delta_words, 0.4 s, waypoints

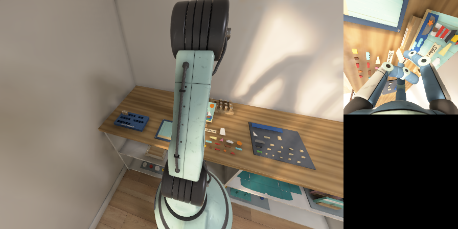R 174 594 547, 19 94 29, 48 -35 81, 26, tips 0 28 102, 15 7 151, -15 10 151. Base. Head -73 46. Camera 728, 0 72 70, 100 0 0

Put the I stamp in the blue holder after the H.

R left 93 down 9 away 18 ccw 26 close 15t500500499i495500499m505499498 B500500500 E500500
